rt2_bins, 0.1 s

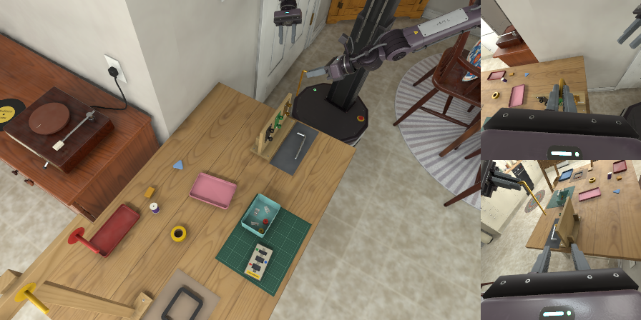R 471 -152 1034, 65 54 -53, 46 -84 -29, 40. L 625 63 1103, 33 -74 -58, -93 -16 -33, 7. Base. Camera 1425 422 1932, -38 -32 -87, -67 74 1

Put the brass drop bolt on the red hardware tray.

0 128 128 128 128 128 128 162 128 128 128 128 128 128 255 128 132 127
